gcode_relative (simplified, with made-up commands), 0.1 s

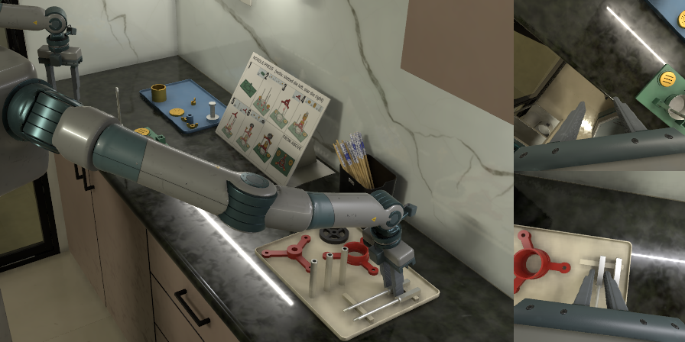R 558 -809 21, 25 -9 -97, -33 -94 0, 23. L 577 439 140, 0 1 -100, 50 -87 0, 67. Base. Camera -674 -1359 1140, 67 53 -52, 63 -78 1

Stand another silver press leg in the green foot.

T1 G91 G1 X0.0 Y0.0 Z0.0 A0.0 B0.0 C0.0 S0.2
